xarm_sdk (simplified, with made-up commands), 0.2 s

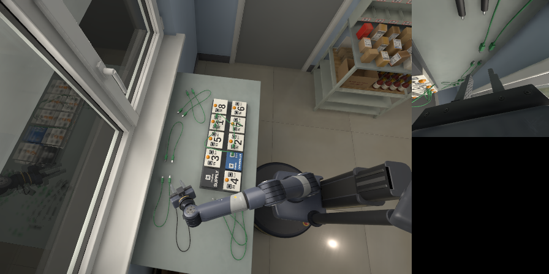R 733 100 894, 51 -61 -61, 81 58 9, 38. Base. Camera 559 245 1935, 5 -38 -93, -99 -13 -1
arm.set_servo_cartesian([732.5, 99.5, 893.6, 171.4, 51.7, 118.9])
arm.set_gripper_position(292)
base.move(0.0, 0.0, 0.0)

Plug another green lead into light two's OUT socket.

arm.set_servo_cartesian([754.8, 108.2, 847.8, 178.5, 54.7, 129.1])
